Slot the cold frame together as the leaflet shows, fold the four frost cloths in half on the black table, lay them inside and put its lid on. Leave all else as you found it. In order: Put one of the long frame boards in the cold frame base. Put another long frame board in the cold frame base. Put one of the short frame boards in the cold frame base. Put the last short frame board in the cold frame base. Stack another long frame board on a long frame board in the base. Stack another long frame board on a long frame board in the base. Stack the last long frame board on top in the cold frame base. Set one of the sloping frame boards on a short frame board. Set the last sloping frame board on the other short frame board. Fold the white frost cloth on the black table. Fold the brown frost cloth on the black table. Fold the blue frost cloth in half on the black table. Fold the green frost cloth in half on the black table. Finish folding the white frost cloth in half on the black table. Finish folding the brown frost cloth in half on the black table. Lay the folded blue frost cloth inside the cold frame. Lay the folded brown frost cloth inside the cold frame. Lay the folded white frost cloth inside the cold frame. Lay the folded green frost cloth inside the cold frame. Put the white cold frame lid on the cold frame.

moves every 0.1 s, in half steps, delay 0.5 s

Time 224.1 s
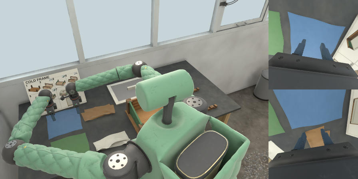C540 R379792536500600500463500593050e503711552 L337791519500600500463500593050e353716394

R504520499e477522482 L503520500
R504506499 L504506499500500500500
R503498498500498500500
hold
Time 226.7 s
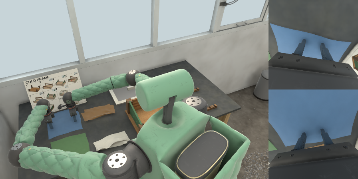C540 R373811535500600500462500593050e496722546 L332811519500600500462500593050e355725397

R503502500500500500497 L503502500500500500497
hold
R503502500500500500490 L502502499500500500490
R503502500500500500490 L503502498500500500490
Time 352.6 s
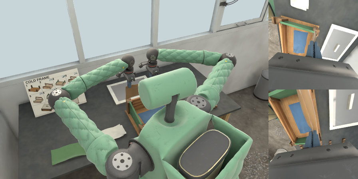C540 R530741563500600500460500592003e655695544 L489741545500600500461500592002e395692460

R509560499 L507560500
R500560497 L500560497500502500500
R499556496 L499558496
R500556497500500500500 L502556496
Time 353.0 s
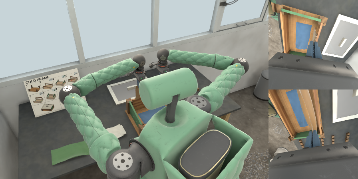C540 R546745565500600500462500592003e668697532 L505746547500600500461500592002e405694468

R502558496 L502558496
R500554497 L500552497
R499544496 L498544497
R499528498 L499528498
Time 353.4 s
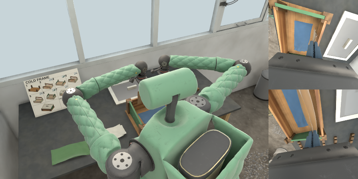C540 R547758565500600500462500592003e669698531 L505759548500600500462500592002e407701468

R500512497 L500514497
R500502497
hold
hold
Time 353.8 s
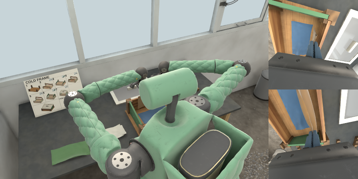C540 R548770565500600500462500592003e668699532 L506770548500600500462500592002e407707468

hold
hold
hold
hold
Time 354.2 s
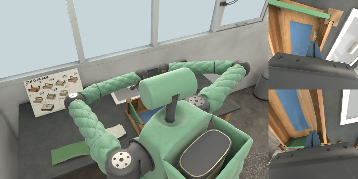C540 R548772565500600500462500592003e668699532 L506772548500600500462500592002e407708468

hold
hold
hold
hold
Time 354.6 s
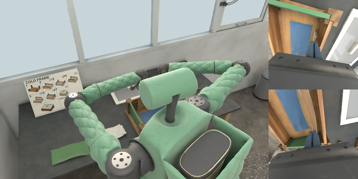C540 R548772565500600500462500592003e668699532 L506772548500600500462500592002e407708468

hold
hold
R501506492 L501508492
R504518485 L504518485
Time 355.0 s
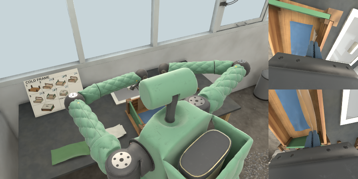C540 R548772565500600500462500592003e668699532 L506772548500600500462500592002e407708468

R508528480 L508528480
R510530476 L510530476
R512528469 L511528470
R513524463501500502500 L514524465
R515520462 L516520461503500500500
R515518462503500500500 L516518461
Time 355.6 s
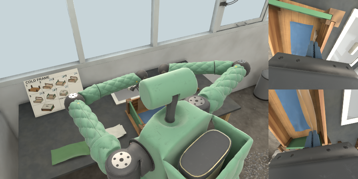C540 R548775563500600500462500592003e669699532 L506775546500600500462500592002e407710468

R515518462503500500500 L515518462503500500500
R515522462 L514522465
R514524465501500502500e510508490 L514526465501500502500e508516501
R513524466503500500500 L513526466503500500500
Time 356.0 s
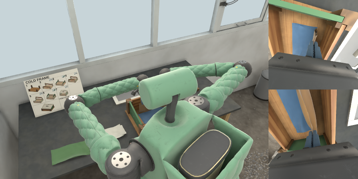C540 R551782557500600501462499592003e671699529 L509781540500600500462500592002e406713467

R513526466504500502500 L514524465503500500500
R514528465 L511526467
R513526466501500502500 L512526469501500502500
R511526470503500500500 L512526472503500500500
